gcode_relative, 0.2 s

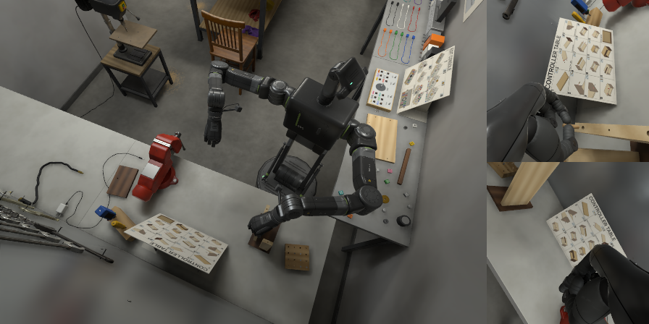R 399 -332 331, 10 -14 -98, 82 58 0, 0, tips 21 44 80, 18 47 124, 6 44 74, -10 40 66, -23 39 60. L 620 63 313, 25 12 -96, -69 72 -9, 0, tips 18 -37 106, 19 -53 108, 6 -45 65, -10 -42 58, -22 -41 53. Base. Camera 785 110 1380, -33 -24 -91, -57 82 -1

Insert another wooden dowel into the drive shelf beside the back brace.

T2 G91 G1 X0.0 Y0.0 Z0.0 A-0.1 B-0.1 C0.1 S0.0
T2 M100 (thumb) -0.1 -1.2 -0.2
T2 M100 (middle) 0.0 0.2 -1.4
T2 M100 (ring) 0.0 -0.6 -1.4
